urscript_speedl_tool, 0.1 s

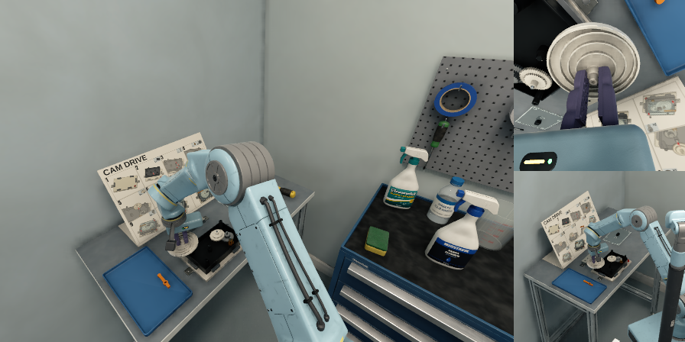R -246 585 511, 0 100 0, -92 0 -38, 12. Base. Camera 682, 0 53 85, 100 0 0

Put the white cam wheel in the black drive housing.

speedl(in_tool([0.005, -0.217, 0.008, -0.02, -0.01, 0.52]), a=5)
rq_move(255)
set_base([0.000, 0.000, 0.00])
